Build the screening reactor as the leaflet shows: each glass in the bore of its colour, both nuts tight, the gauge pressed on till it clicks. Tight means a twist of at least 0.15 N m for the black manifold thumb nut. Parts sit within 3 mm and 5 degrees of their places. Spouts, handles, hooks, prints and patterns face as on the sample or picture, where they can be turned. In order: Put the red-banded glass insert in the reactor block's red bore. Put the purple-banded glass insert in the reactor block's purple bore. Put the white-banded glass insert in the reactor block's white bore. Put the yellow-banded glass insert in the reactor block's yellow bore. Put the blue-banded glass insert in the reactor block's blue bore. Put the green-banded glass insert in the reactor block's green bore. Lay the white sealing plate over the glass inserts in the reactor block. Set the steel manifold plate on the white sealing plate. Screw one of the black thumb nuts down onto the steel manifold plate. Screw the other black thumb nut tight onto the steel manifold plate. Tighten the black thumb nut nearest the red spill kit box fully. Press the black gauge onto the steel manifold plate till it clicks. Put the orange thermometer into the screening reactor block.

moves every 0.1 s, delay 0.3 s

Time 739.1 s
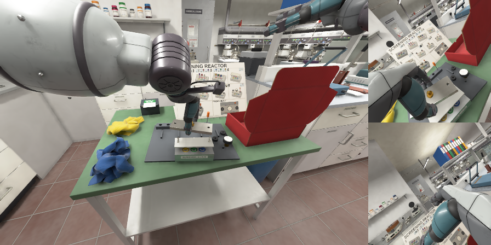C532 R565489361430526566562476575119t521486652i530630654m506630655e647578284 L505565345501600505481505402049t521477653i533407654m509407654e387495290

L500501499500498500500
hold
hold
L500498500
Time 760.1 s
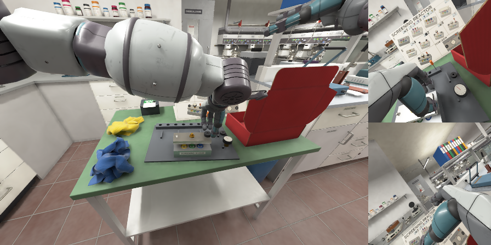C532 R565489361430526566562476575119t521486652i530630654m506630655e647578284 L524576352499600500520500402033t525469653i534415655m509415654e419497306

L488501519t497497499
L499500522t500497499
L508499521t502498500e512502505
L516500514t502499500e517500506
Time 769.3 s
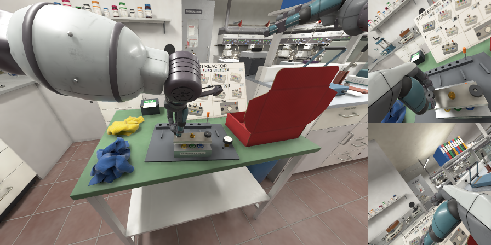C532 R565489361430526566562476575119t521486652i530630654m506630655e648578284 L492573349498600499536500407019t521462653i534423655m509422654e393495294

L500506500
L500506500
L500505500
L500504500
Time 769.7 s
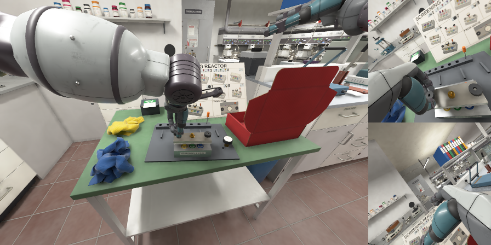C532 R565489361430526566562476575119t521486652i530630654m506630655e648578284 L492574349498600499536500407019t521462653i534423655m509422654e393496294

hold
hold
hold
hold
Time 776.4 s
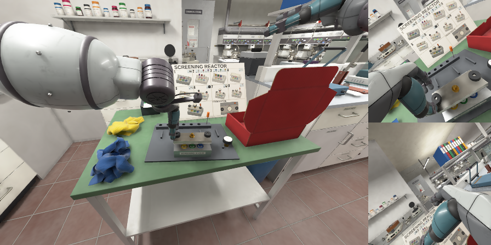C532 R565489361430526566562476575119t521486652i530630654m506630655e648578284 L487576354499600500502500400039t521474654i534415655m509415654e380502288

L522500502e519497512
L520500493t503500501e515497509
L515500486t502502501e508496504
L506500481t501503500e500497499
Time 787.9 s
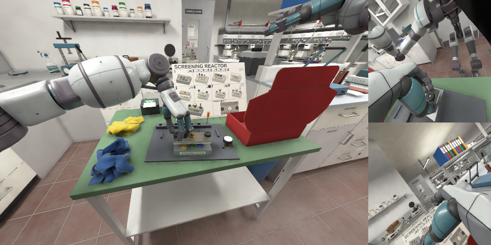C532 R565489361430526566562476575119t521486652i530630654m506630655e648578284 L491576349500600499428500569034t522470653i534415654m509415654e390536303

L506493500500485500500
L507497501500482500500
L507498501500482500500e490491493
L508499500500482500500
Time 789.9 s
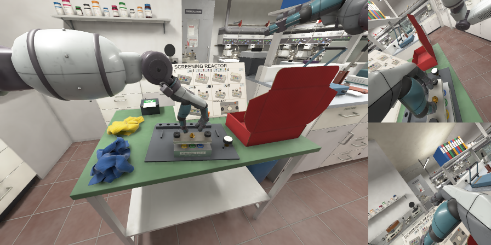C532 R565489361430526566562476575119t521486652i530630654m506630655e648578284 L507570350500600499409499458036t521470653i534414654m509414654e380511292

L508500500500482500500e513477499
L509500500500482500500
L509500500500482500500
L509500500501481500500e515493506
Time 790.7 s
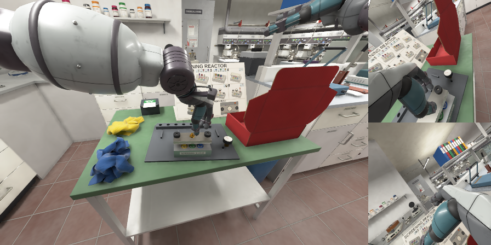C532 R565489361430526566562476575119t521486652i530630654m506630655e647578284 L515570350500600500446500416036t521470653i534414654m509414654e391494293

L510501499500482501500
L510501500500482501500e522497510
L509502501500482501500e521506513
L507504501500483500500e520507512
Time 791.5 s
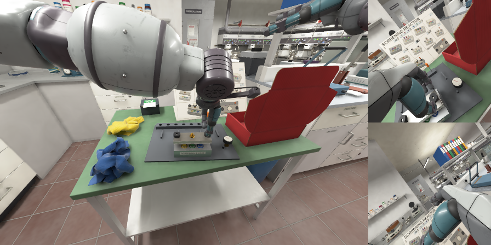C532 R565489361430526566562476575119t521486652i530630654m506630655e648578284 L522572350500600499497499400036t521470653i534414654m509414654e409494301

hold
hold
hold
hold
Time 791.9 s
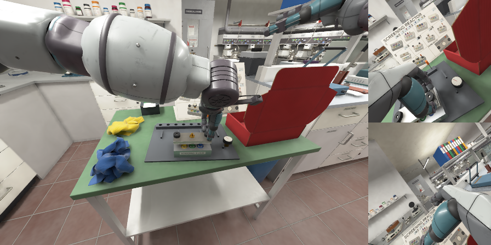C532 R565489361430526566562476575119t521486652i530630654m506630655e648578284 L523576350499600500501500400036t521470653i534414654m509414654e413495303

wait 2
Lt500498500m500501500
L500500501t501492499i500503500m500503499
Lt500497500m500503500
Lt500496500i500505500m500504500
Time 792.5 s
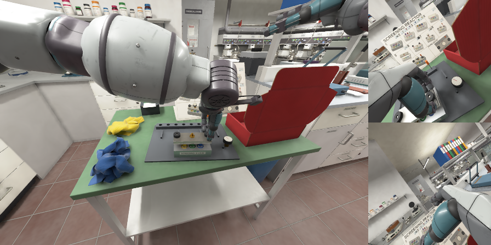C532 R565489361430526566562476575119t521486652i530630654m506630655e648578284 L523576350499600500501500400036t521470653i534414654m509414654e412495303

Lt500502500i500505500m500504500
Li500505500m500504500
Li500505500m500504500
Li500505500m500504500
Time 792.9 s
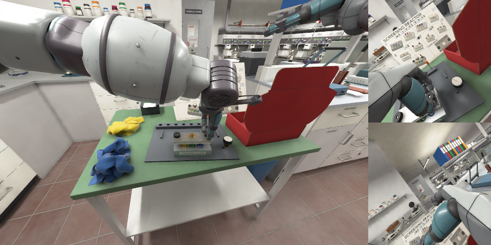C532 R565489361430526566562476575119t521486652i530630654m506630655e648578284 L523576350499600500501500400028t522466653i534418655m509418654e412495303

Li500505500m500504500
Li500505500m500499500
Lt500494499i499503499m500502499
Lt502480495i498509496m500509496
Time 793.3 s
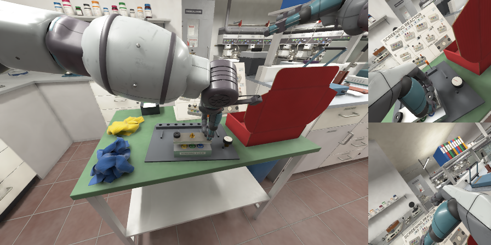C532 R565489361430526566562476575119t521486652i530630654m506630655e648578284 L523576350499600500501500400024t522468653i534425655m509423654e412495303

Lt502473492i498512495m499513495
L499500500500502500500
L499499500500512500500i498513496m499512495
L500499500499523500500
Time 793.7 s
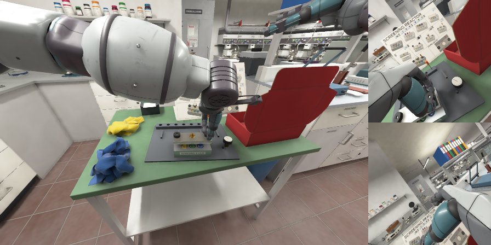C532 R565489361430526566562476575119t521486652i530630654m506630655e648578284 L523577350499600500501500400019t522465652i533427654m509424654e412495303

L499499500499528499500t501472491i497514495m500514494e474513494
L499499500500528499500t501468489i497516494m500515494
L500500500500526499500t501465487i496518493m499516493
L500500500500524499500e483512496
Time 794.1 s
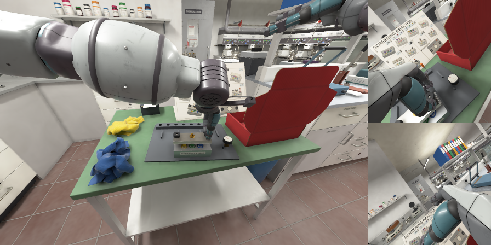C532 R565489361430526566562476575119t521486652i530630654m506630655e648578284 L523577350498600499478499402018t523464652i534428654m508425654e407498302

L499499500500521499500m499516492
L499499501500519499500t499465486
L499500501499518500500
L499499501499517500500
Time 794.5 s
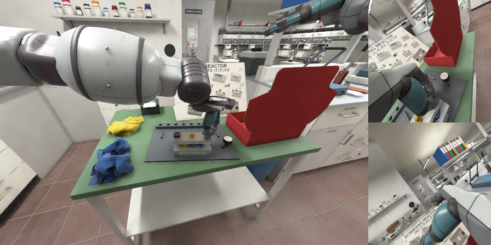C532 R565489361430526566562476575119t521486652i530630654m506630655e648578284 L523576350499600500447499415017t524464653i533427654m508426654e399503300

L500500501500513499500
L499500501500508499500e496504499
L499499501500506500500t496465486m499515493
L500499501500506500500
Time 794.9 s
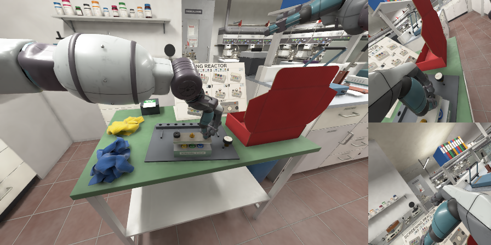C532 R565489361430526566562476575119t521486652i530630654m506630655e648578284 L523576350499600499425499434017t526464653i533427655m509426654e394508300

L500499501500506500500
L499499501500506500500
L499500501500506500500t495466486
L500500501500506500500
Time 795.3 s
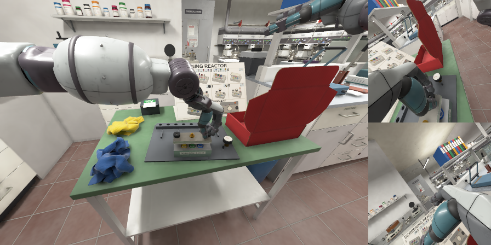C532 R565489361430526566562476575119t521486652i530630654m506630655e648578284 L523576350500600500419499441017t526464653i533427655m509426654e393509300

L499499501500506500500
L499499501499506500500t494466487
L500500501499506500500
L500500500500499500500
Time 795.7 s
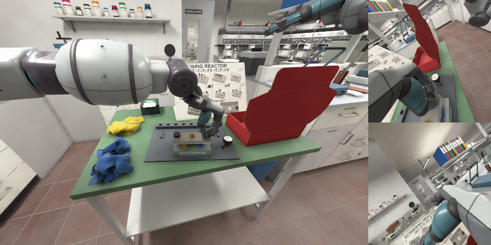C532 R565489361430526566562476575119t521486652i530630654m506630655e648578284 L523576350500600500414500448017t526464653i533427655m509426654e393512300

hold
Lt494466486i498518492
hold
hold
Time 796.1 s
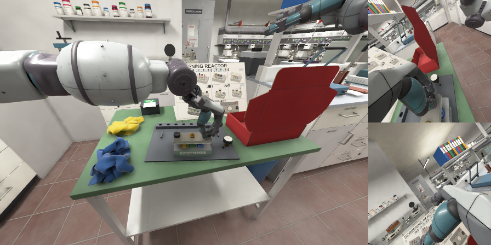C532 R565489361430526566562476575119t521486652i530630654m506630655e648578284 L523576350500600500413500450017t524464653i533427655m509425654e392514301

Lt497473491i497513495m499513494
Lt498489497i499505499m500505498
L500500501500501500500t501500500i500499500m501500500
Lt501500500m501500500
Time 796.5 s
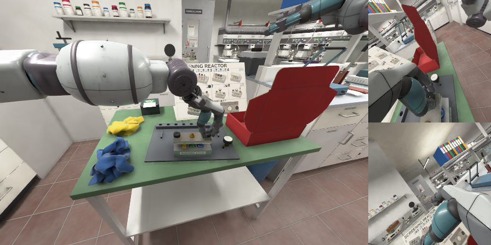C532 R565489361430526566562476575119t521486652i530630654m506630655e648578284 L523576350500600499413500450017t523464653i534428654m509425654e392513301

Lt500500499i499500500m500499500
Lt499500500i499500500
Lt499502500i500498500m499497500
Lt498505500i500492499m500492500
Lt497506500i500488499m500491500
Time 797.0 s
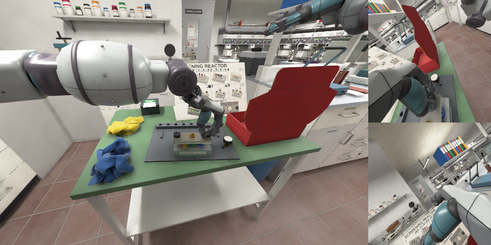C532 R565489361430526566562476575119t521486652i530630654m506630655e648578284 L523576350500600500413500450022t524467653i534426655m509423654e392513301

Lt498503500i500492500m500495500
Lt499499500m500499500
Lt500497500
hold
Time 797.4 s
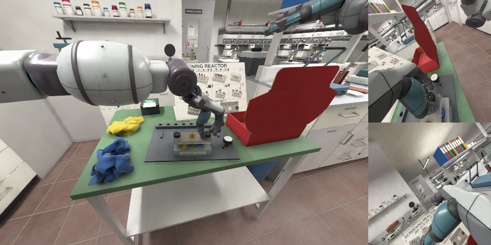C532 R565489361430526566562476575119t521486652i530630654m506630655e648578284 L523576350500600500413500451036t522472653i534416654m509415654e392513301

hold
L500491500t500504500i500496500m500496500
L504483501t500507500i500493500m500492500
L518485504500498500500t500507500i500493500e516487505
L534494508500496500500e533487513
L545503511500495501500e543492518
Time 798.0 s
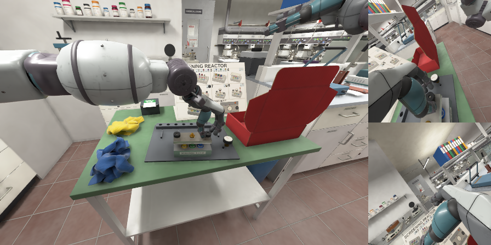C532 R565489361430526566562476575119t521486652i530630654m506630655e648578284 L523575350500600499413500451036t522470653i534414654m509414654e392513300

L546510512500495501500e545496518
L538519510501495500500e538502515
L526524506501496499500e526507511
L513525503501497499500
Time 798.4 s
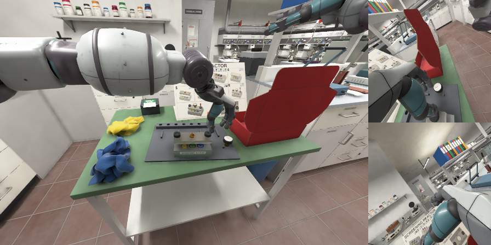C532 R565489361430526566562476575119t521486652i530630654m506630655e648577284 L533571352500600499415499447049t522477653i534407654m509407654e405509305

L503521501
L500512500
hold
hold
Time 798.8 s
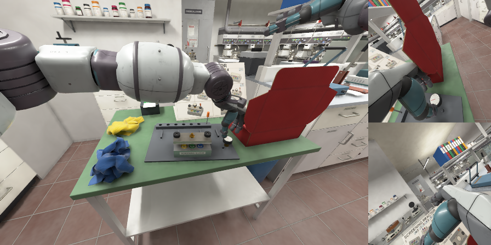C532 R565489361430526566562476575119t521486652i530630654m506630655e648578284 L548581356499600499419499441049t522477653i534407654m509407654e417511310

hold
hold
hold
hold
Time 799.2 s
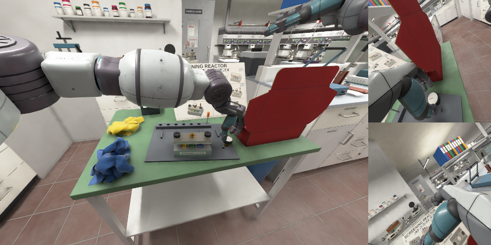C532 R565489361430526566562476575119t521486652i530630654m506630655e648578284 L548584356499600500419499441049t522477653i534407654m509407654e417513311

L499507500
L499514500
L500516501
L500512501e501503501
L500507500
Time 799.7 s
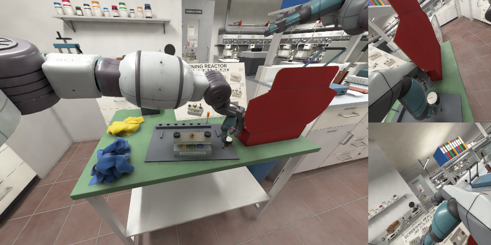C532 R565489361430526566562476575119t521486652i530630654m506630655e648578284 L548586356499600500419499441049t522477653i534407654m509407654e417513311

hold
hold
Lt500498500i500501500m500501500
Lt500494500i500505500m500505500
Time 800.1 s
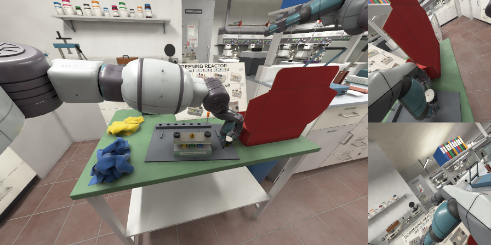C532 R565489361430526566562476575119t521486652i530630654m506630655e648578284 L548590356499600500419499441049t522477653i534407654m509407654e417515311

Lt500495500
Lt500496500i500504500m500505500
Lt500497500i500504500m500505500
Lt500497500i500504500m500505500
Lt500501500i500504500m501500500
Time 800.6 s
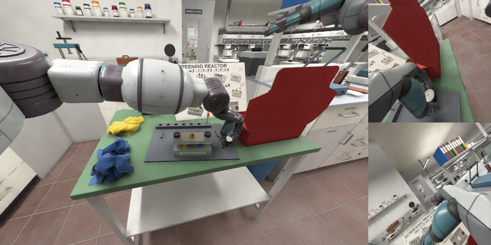C532 R565489361430526566562476575119t521486652i530630654m506630655e648578284 L548590356499600500419499441040t522472653i534411654m509412654e417516312

Li499500500m501500500
Lt501486497i499505499m500507498
Lt502472493i498511497m499513496
Lt502473493i499512497
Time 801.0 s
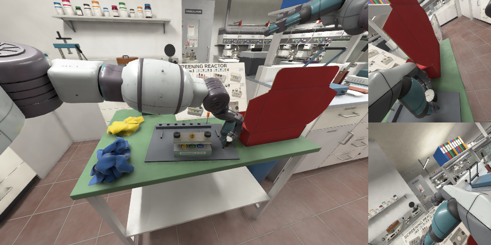C532 R565489361430526566562476575119t521486652i530630654m506630655e648578284 L548590356499600500419500441036t522472653i534415655m509415655e417516312

Lt502474493i499513497m499514495
hold
hold
hold
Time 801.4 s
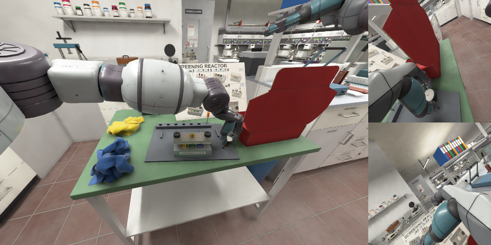C532 R565489361430526566562476575119t521486652i530630654m506630655e648578284 L548590356499600500419499441033t522469653i534415654m509415654e417516312

L500492500500499500500
L500484500500496500500
L499480500500490500500t502472492i498513496
L498481499500485500500t502470491i498514496m500515495e505477495
L497482499500483500500t503467489i498516495m499517494e505475494
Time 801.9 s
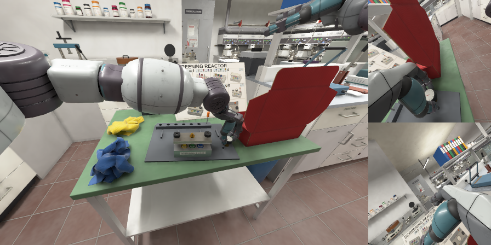C532 R565489361430526566562476575119t521486652i530630654m506630655e648578284 L548589356499600500420499441032t522469653i534416654m509416654e417515311

L496482499500482500500t503463487i498518495m499518493e505477494
L494483499500482501500e506478494
L492485498500482501500e505480494
L491485498500482500500e505481494
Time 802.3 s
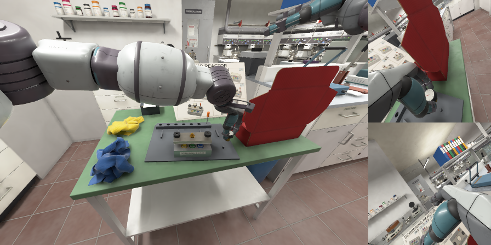C532 R565489361430526566562476575119t521486652i530630654m506630655e648578284 L547581356500600500433500426032t522469653i534416654m509416654e418506309

L490486498500482500500e504483494
L488487498500483501500e502492497
L487488498500483501500e500503501
L486489498500482501500
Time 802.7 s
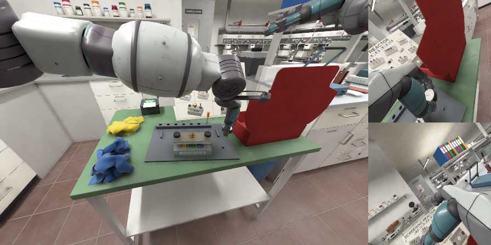C532 R565489361430526566562476575119t521486652i530630654m506630655e648578284 L544574355500600499456499410032t521468653i534416654m509416654e420498307

L485491497500482501500
L486491497500482501500
L485492497500482501500e502498500
L484493497500483501500e499507503
